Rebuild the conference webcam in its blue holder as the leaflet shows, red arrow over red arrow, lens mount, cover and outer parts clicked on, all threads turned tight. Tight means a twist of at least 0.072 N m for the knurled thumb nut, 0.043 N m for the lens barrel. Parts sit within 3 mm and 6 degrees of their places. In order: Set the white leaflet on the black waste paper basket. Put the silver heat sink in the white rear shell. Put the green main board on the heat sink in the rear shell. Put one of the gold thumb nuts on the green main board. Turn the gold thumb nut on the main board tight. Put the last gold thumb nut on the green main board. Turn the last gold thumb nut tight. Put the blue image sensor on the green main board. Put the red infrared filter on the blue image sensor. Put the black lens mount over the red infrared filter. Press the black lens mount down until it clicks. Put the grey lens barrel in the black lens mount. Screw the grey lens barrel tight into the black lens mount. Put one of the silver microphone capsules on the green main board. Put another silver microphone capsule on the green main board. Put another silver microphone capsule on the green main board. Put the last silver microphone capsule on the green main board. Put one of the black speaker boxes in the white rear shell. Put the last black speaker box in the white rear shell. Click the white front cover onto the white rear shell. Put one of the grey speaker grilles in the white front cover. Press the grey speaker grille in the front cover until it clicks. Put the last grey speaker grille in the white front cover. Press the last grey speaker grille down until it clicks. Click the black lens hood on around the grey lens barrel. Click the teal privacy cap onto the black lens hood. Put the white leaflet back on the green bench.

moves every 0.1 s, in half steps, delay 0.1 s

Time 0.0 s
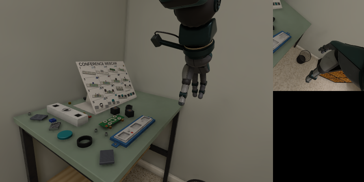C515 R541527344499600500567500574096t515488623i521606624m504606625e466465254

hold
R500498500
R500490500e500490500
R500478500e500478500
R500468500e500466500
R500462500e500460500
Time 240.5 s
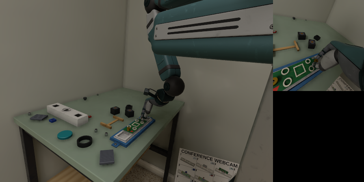C515 R513573401459591501501500600009t518531624i515565625m506543574e516450411

R495500503506456462500t501495501i500499500
R489498501513426441500t499495501
R488498497521412437500t497495501
R489500493532404440500t496495501
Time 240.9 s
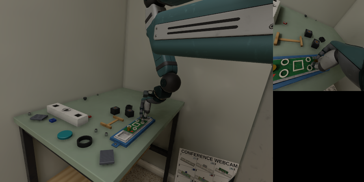C515 R513573401489599498463498593009t520530624i515565625m506543575e515443410

R492502490541404447500t495494501
R493504486554408454500t496499500i500499500
R496506484562414463500t498507499i501494499m500500498
R498508483561432473500t500513497i502488497m500500497
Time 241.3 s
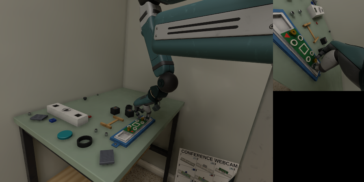C515 R513573401517592535411499546013t515526624i515566626m506543575e508443406

R498506485548456484500t501514496i502487496m500500497
R501502496502498501500t501510497i502488496m500500497
R500496506457540515500m500500497
R501494511437568529500m500500497
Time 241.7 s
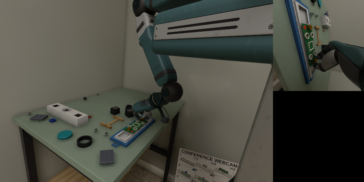C515 R512573400515584552404499529007t514532623i515564625m507544571e504454404

R503496511436584537500m500500497
R507498512445592545500m500500497
R513500512456596550500m500500497
R516504508466596557500t503506499i501491498m500500497
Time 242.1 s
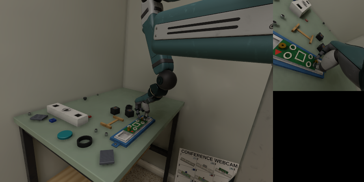C515 R512572400503600505441498581007t514531624i516564625m507544567e510440407

R517506505477592562500t501503500i500497500m500501498
R516504500487576559500t501504499m500501500
R513506499495556548500t501506498i501494498
R508504500499530527500t501508498i501491498
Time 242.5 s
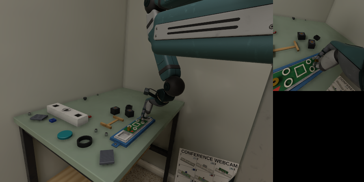C515 R513573400461592500499500600003t515534623i516560625m507544565e516448411

R504502501501510511500t501508498i501491497m500500499
Rt500509498i501490497
Rt501511497i502490497m500500498
R500500500502494494500t500508498i501492498m500500499
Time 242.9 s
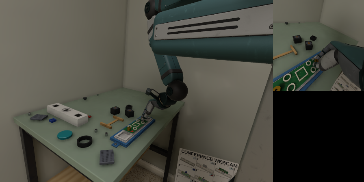C515 R513573401453588504508500600003t515534624i516558625m507545564e517453412

R496500501501472471500t500503499i500498499m500500501
R491498504505444450500t500499500i500501500m500500501
R487498503512422439500t500498500i500502500
R486498498521410437500
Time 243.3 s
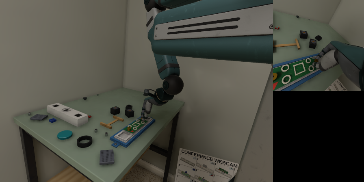C515 R513573401477597497479498598005t516533624i516560625m507545565e516446411

R487498494532406442500t499499500
R490500491542404449500
R493504486554408454500
R494506482562414463500t500503500i501496500m499499510
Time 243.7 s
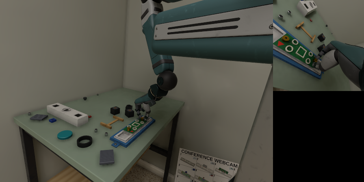C515 R513573401515597522420499560007t515532624i515562625m507545565e510440407

R497508481561432473500i500496500
R497506481546454483500
R497504489501496498500t500502500i500497499m500500502
R496500499455538515500t500506499i501493498m500500498
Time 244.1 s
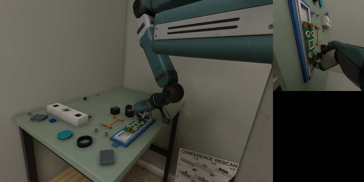C515 R512572400514580558403499525003t515533624i516559625m506543574e505453404

R498500508435568528500t502512497i502488496m500500497
R501500511434586538500t503513496m500500497
R506502510443594545500t504514495i502489496m500500497
R511504507453598552500t506515496m500500497
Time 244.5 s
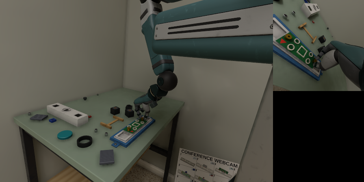C515 R512572401511598515427498568002t512533624i516557625m506544571e509441406

R513504506466598559500t507513496m500500497
R514504502475594564500t505510498i501492498
R513506499486578560500t501503499i500496499m500500501
R509506498496552545500t499498500i500500499
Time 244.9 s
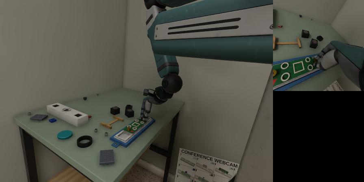C515 R513573400465594498493499600001t512535624i516559625m506544569e516448411

R500502500501504502500t500496500i500502499
R493500504504456462500t500495500
R489500503513426441500i500501500
R488498499523410438500
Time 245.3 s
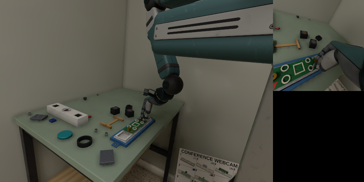C515 R513573401483599496470498596006t512531624i516561625m506544570e515443410

R489498495532406442500
R490500491541404449500t501499500i500501500m500500501
R493504486554408454500t501500500
R494506482562414461500t504504501i500497501m500500504
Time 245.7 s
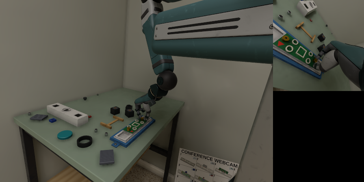C515 R513573401516595528415498553008t512530624i515562625m506544571e508443406

R495506480561430473500
R497506481546456483500
R496504491500498500500t501502500i501496499
R496502499455538515500t500502500i500499499
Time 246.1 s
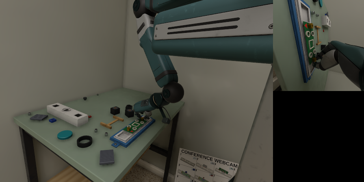C515 R512572401514580558403499525003t515533624i516559626m506544574e505453404

R498500508435568528500
R502502509434584536500t501503500
R506504510443594545500t502504499
R511504507453598552500i500498500
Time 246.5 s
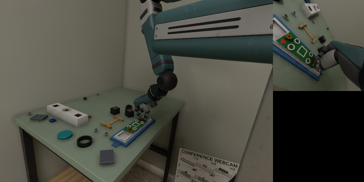C515 R512572401511598515427498568004t513532625i516559625m506544574e509441406

R515506506466598559500t503505499
R516508502475594564500t503506499
R515508500485578558500
R513506499494556548500t502505499
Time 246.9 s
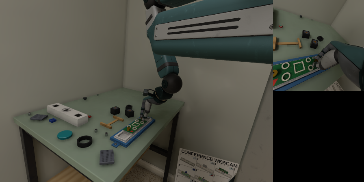C515 R513573400465594498493500600003t515534625i515560626m506544574e516448411

R508504500499532529500t502505499
R506502502501514513500i501496499
hold
Rt501506498
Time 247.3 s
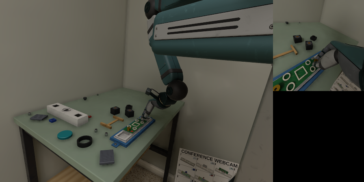C515 R513573400453588504507500600003t516534625i516560626m506544574e517453412

R499500502501496496500t501500498i500501499
R493500502501472473500t500499498i499503499
R489498503505444450500t500498499i499503499
R487496501512424439500t499497499i499503499
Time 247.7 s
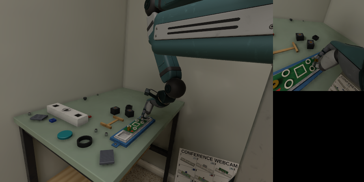C515 R513573401471596497486498599005t516533623i515562625m506544574e516446411

R488496499521410437500t499497500i500502500
R489498495532404442500
R490500491542404449500t499498501i500501501
R493504486554408454500
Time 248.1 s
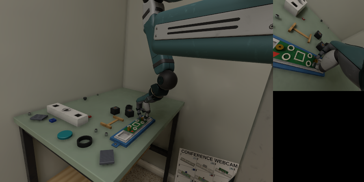C515 R513573401512598515426498567009t516530623i515564625m506544574e510440407

R496506484562414461500t499502501i500496500
R497508481559432472500t500503501i501495500
R497508481546454483500t500504500i501494500
R497504489500496500500i500498500
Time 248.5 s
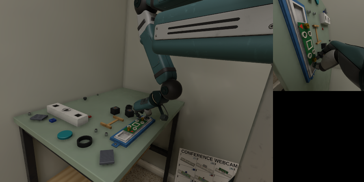C515 R513572401514580558403499525006t515531624i515562626m506544574e505451405

R496500499455538515500t500505499i501495499m500500499
R497500510435568528500t501509498i502490497m500500497
R503502511434584536500t502514496i502487495
R508502510443594545500m500500497
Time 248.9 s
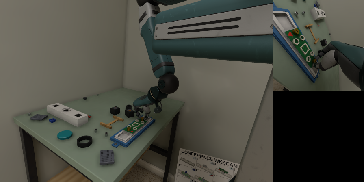C515 R512572401514597521421498561003t513533624i516557625m506544572e509441406

R511504507453598552500t504514496m500500497
R511504505466598559500m500500497
R514504502475594564500t504510498i501492498
R513504499484578560500t502503499i501496499m500500501
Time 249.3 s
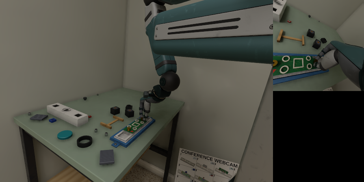C515 R513573401481598496472498596002t511534624i516558624m506544569e514441409

R511506499495552544500t500498500i500500499m500500502
R502504501501504502500t500495500i500502499
R493500502506456462500
R487500503513426441500
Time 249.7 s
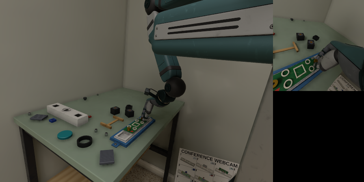C515 R513573401466594498492499600004t512533623i516560624m507544571e516449411

R488500499521412437500
R489498495532406442500t499498500
R490500491542404449500
R493504486554408454500i500499500
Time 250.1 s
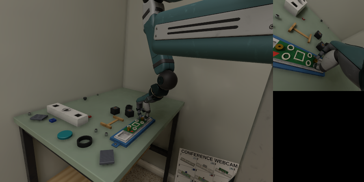C515 R513573401512598516426498567009t511529624i515562624m507544571e510440407

R494506482562414461500t504505501i500499501m500499504
R497506481559432472500
R497506481546454483500i500498501
R497504489500496500500t502503499i501497499m499500500
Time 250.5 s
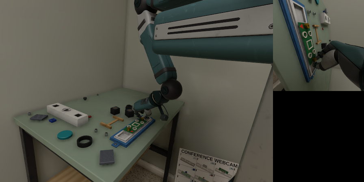C515 R513572401514578561403499523003t514534625i516560625m507543574e505455404

R496500499455538515500t501507498i501493498m500500498
R497500510435568528500t502512496i502488496m500500497
R501500511434584538500t502514495i502488496m500500497
R506502508445594545500m500500497
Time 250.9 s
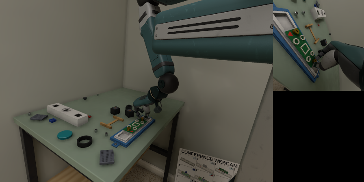C515 R512572401515595527416498554002t512534624i516557624m506543572e507444405

R511504507453598552500t506514496m500500497
R513504506466598559500m500500497
R514504502475594564500t508513496m500500497
R513504499486578560500
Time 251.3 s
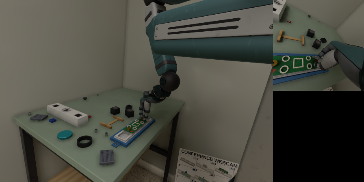C515 R513573401482598496472498596001t511535624i516558625m506544569e514441409

R511506499495556550500m500500497
R506504500499532529500
R502502501499512512500t507512497m500500497
hold
